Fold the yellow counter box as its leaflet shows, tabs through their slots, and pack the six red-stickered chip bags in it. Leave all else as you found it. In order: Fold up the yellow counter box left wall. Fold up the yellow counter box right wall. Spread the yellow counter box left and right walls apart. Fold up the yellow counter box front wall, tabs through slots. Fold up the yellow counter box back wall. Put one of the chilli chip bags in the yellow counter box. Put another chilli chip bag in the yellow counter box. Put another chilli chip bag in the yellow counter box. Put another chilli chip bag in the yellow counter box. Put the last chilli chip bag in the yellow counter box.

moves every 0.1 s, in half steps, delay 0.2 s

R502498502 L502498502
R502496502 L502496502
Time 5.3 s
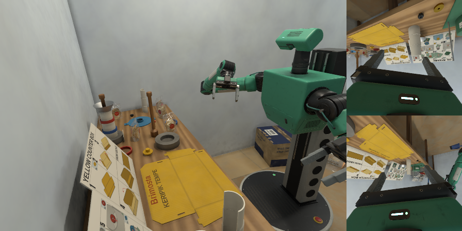C524 R562588490476564427597514481110e559603607 L593601359417556503482478404110e679653361

R502490502e500492500 L502488502e500490500
R502480502e500484500 L502480502e500482500
R502472502e502474502 L502472502e500472500
R502466502e502468502 L502464502e500466500
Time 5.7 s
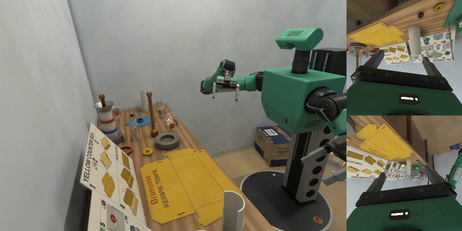C524 R562586490477564427597514481110e559601606 L593599359417556503482478404110e679651361

R502456502e500460500 L502454502e500456498
R502448502e498454498 L502448502e498450494
R502444502e498452498 L502444502e497448490
R502450502e500456498 L500450502e498452494
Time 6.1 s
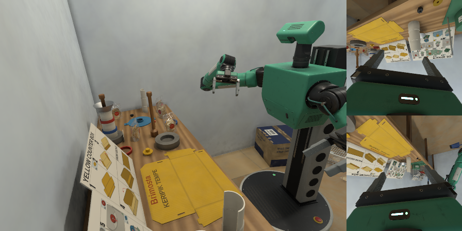C524 R562579490477564427597514481110e559595606 L593591359417556503482478404110e679645361

R502456502e500460500 L500456502e500458500
R502458502e502460502 L502458502e500460502
R502458504e502460502 L502456504e500458500
R502456504e500460500 L502454504e500456498
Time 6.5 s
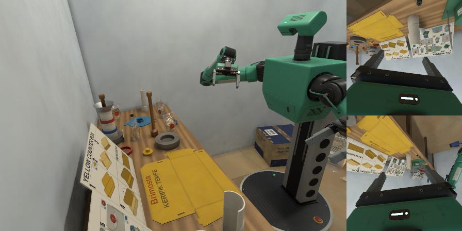C524 R562567490477564427597514481110e558583606 L593580359418556503482478404110e679633360

R502456502e500460500 L502456502e500458500
R502456502e500458500 L502454502e500458500
R502458502e502460502 L502456502e500458502
R502456502e500458502 L502454502e500456500
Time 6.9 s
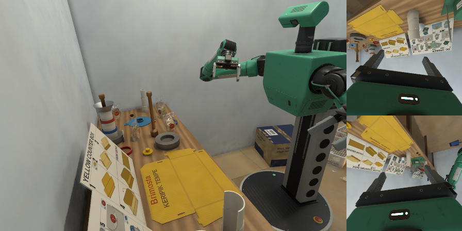C524 R562558490477564427597514481110e558574606 L593571359417556503482478404110e679624360

R502454502e500456500 L502454502e500456498
R502454502e500458500 L502454502e500456498
R502454502e500460500 L502454502e500456498
R502456504e500462500 L502456502e500458500
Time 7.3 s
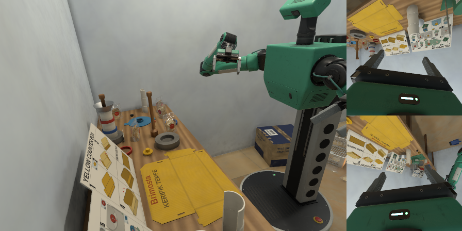C524 R562549490477564427597514481110e558564606 L593562359418556503482478404110e679614360

R502456504e500460500 L502456504e500458500
R502460502e502460502 L502458504e500460502
R502456502e500458500 L502454502e500456500
R502456502e500458500 L502454502e500456500
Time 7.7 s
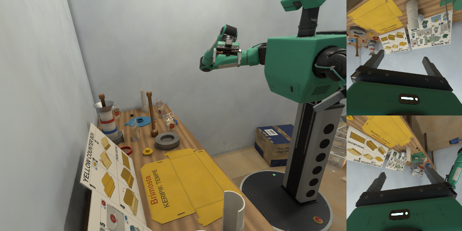C524 R562540490477564427597514481110e558556606 L593553359417556503482478404110e679605360

R502454502e500458500 L502454502e500456498
R502458502e500460502 L502458502e500460500
R502458504e502462502 L502458502e500460500
R502458504e502462502 L502458504e500458500
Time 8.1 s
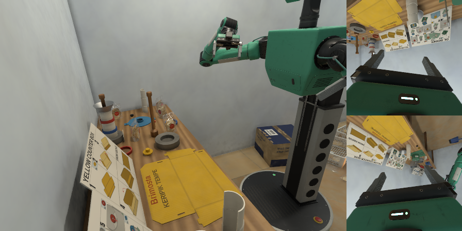C524 R562531490477564427597514481110e558546606 L593544359418556503482478404110e679596360

R502456502e500460500 L502456504e500458500
R502458502e500460500 L502458502e500458502
R502464502e502464502 L502462502e502462506
R502472504e504472504 L502470502e503470508
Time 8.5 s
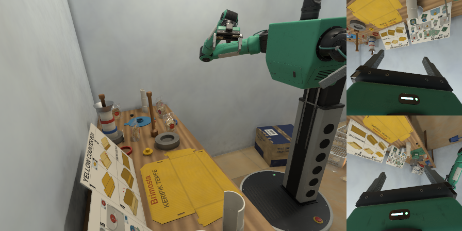C524 R562522490477564427597514481110e558538606 L593535359418556503482478404110e679588360

R502480504e502482504 L502480504e502480504
L502488504e500490500
hold
hold
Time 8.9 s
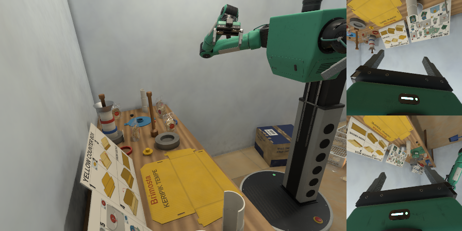C524 R562518490477564427597514481110e559533607 L593531359417556503482478404110e679583362

R502496502
hold
hold
B505502502
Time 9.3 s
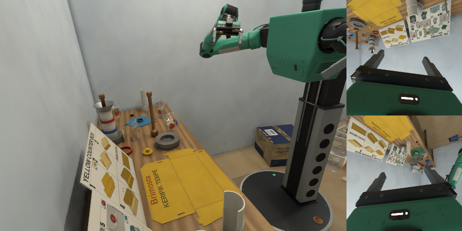C524 R562518490477564427597514481110e559533607 L593531359418556503482478404110e679583362

L502498502 B515505508
B529510515
B541515520
B549518524
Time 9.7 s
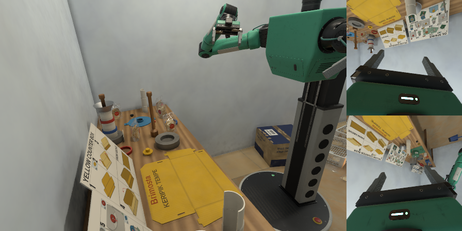C524 R558517486478564426598515483110e551533601 L592530355417556501484477404110e677583359

B553519526
B553519526
B548518524
B539515520
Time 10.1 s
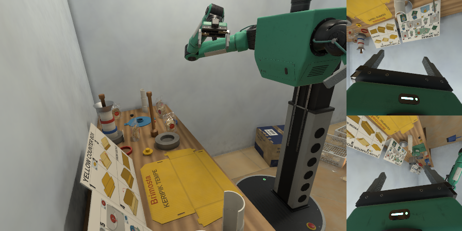C524 R537518464484564425599514491110e524533580 L581531336418557495491478403110e667583348

B528511515
B515505508
hold
hold
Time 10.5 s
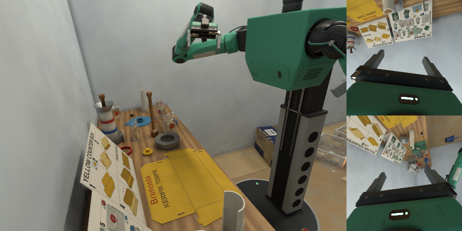C524 R528518451487564424599514495110e509533567 L577532325418557491495478403110e663583341

hold
hold
hold
hold
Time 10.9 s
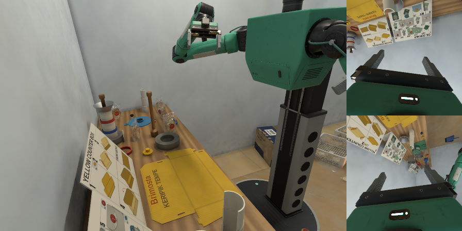C524 R529518452487564424599514495110e509533567 L578531327418556491495478403110e663583341

hold
hold
R500544504509482509496 L490528523488520497500
R496592502519464519493 L477560540475540492500
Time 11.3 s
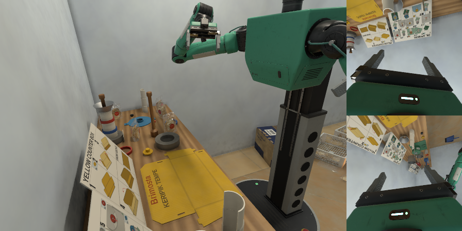C524 R529518452487564424599514495110e509533567 L577531326418556491495478403110e662583341

R494614502522456523500 L471574548471548490500
R494612502522454523496 L471572548469548492500
R496610504524454522500 L475574548469546492500
R496610504524456524496 L477574548471546492500
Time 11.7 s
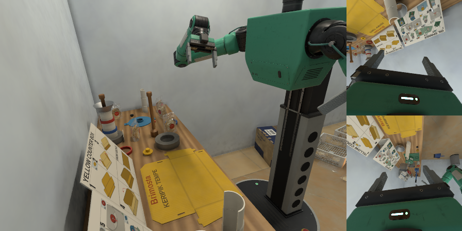C524 R527540452498574432592527527099e512542569 L571545334421561505464461415110e666588347

R494610504522456525500 L477574548471548492500
R494610504522456523497 L475574546471548490500
R492610505524456522500 L475574544469548490500
R492608505524456522496 L477574544469548490500e501492490
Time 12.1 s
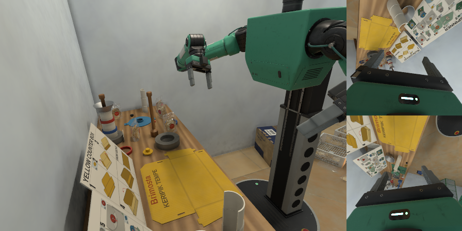C524 R526563452505584446573534559092e514549568 L566562344429569517436449443110e669589350

R492608505522454525500 L477574544471548492500
R492608505522454525496 L477572544471548492500
R490608505524456522500 L479572544469546490500
R490608505524456522500 L477574542469546490500
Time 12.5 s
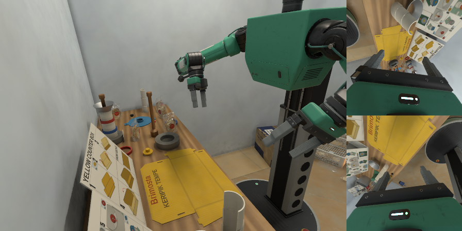C524 R523587452505593463542532585084e514554564 L560578353442578524419445481110e670586347

R488608505522456525500 L477574542471548492500e472484472
R488606505522456525500 L477572542471548492500e464490476
R488606505522456523500 L477572540471548492500e456492477
R486606505522456523500 L477572540469546492500e449496482
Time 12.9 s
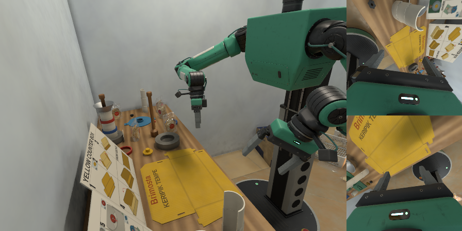C524 R521608453499597478512522597084e514557558 L555592360454586524415450517110e667583342

R488606503522456525500 L477572540469546492500e443504488
R488596503522458523500 L477570538471548490500e440512496
R492560503513474515500 L477572538471548490500e436516505
L477572538471546492500e437520510
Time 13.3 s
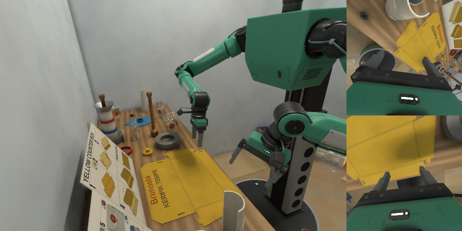C524 R518633453486599494474503596084e513562547 L549610369469594516427466559110e653583339

L477570540469546492500e437522514
L475570540469548492500e435524519
R502498502500500500500 L473570538471548492500e435522521
L474566534473544492500e441520522
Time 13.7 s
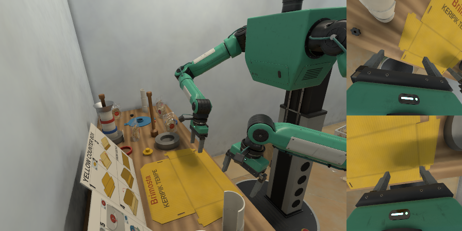C524 R517636453483598495470500595084e514563546 L543626377480598504451486586110e640587341

L485538521482528495500
L497512508
hold
hold
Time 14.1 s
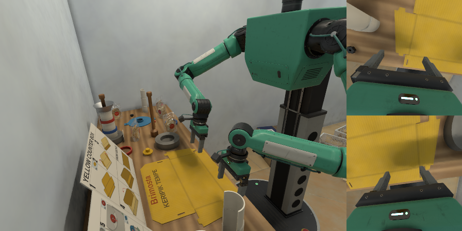C524 R517636453484598495470500595084e513563546 L539636381484599495471500596110e632590344

hold
hold
hold
L502496502
hold
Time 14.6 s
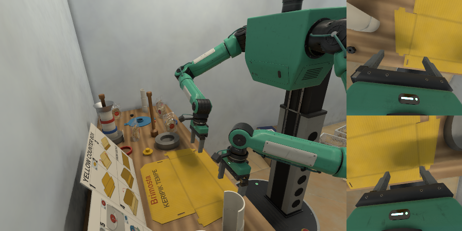C524 R517636453484598495470500595084e514563546 L540636381484599495471500596110e633590344

hold
hold
R491530493503500490500 L488528503507494491500
R483562483507500479500 L474558502513488483500
R480574479506500477500 L468570500515486479500e453526537
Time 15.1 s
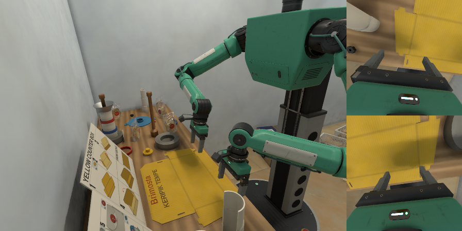C524 R517636453484599495470500595084e514563545 L540636381484599495470500595110e631590345

R485564481505500480500 L472564500513488481500e458524535
R493546490503500488500 L484546501507492489500e474516524
R500530498 L496530502e489508513
R502522502 L502522502e497504508
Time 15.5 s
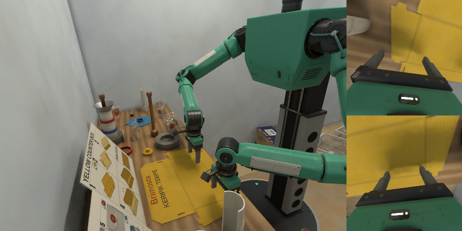C524 R513651448500600500470500595084e516569537 L533650381498600505461495592110e623595351

R500520502 L502520502e499504508
R500514502 L500512500
hold
hold
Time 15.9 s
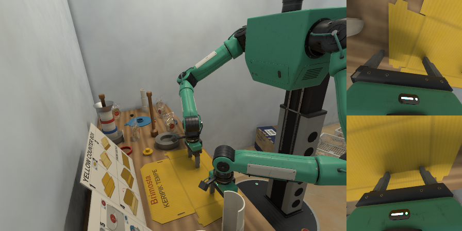C524 R513655448500600500470500595084e517570536 L533655381498600505460495592110e623596353

R498512500 L495500510
R498514498 L489498521
R498514496 L488498525
L491498521
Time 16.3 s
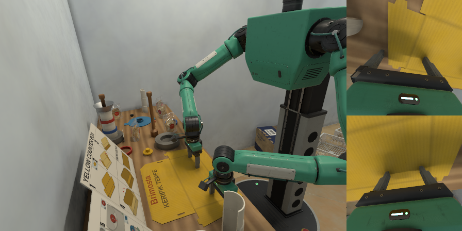C524 R513655448500600500470500595084e517570536 L533655382498600504460496592110e623596353

L493494519
R500514498 L495490516504502502500
L497488514
L497488510
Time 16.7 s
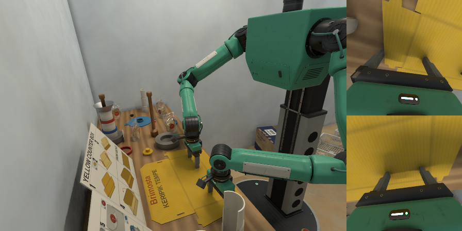C524 R513655448500600500470500595084e516570536 L532655383499600503460497592110e621596354

L500490498
L503494486
L505502486
L504508496e506506504
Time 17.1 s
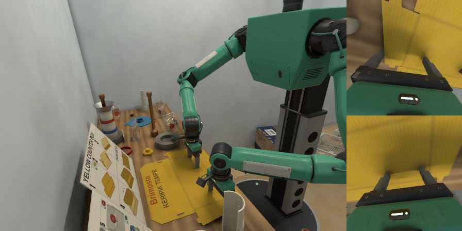C524 R513655448501600500470500595084e517570536 L532653383498600504461496592110e621595353

L500508506
L497504512
L493500517
L493498519
